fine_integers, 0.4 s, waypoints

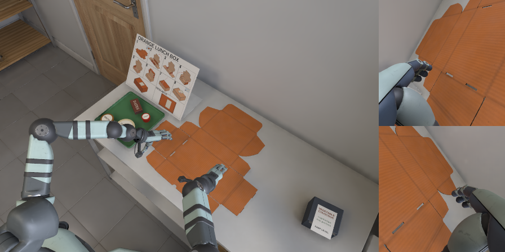R 600 -112 131, 7 1 -100, 100 6 7, 81, tips 12 -32 89, 18 110 90, 3 111 91, -11 111 88. L 586 181 109, 4 -2 -100, -94 35 -4, 81, tips 12 31 89, 18 -110 90, 3 -110 91, -11 -111 88. Base. Camera 199 -331 1166, 44 37 -82, 64 -77 0
59989,-11212,13129,21167,22597,906,8060,1249,-3154,8876,1773,11034,8969,315,11060,9094,-1070,11092,8797,58612,18078,10936,-17829,25630,-587,8060,1234,3073,8911,1774,-10985,8968,325,-11031,9094,-1072,-11094,8770,0,0,0

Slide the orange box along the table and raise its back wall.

68917,-9029,6412,20313,22748,1666,8060,1251,-3172,8854,1765,11050,8930,323,11116,9105,-1064,11107,8786,64726,9486,5307,-14085,27643,-1232,8060,1227,3089,8898,1765,-11056,8994,330,-11033,9088,-1064,-11141,8753,-9,-9,1
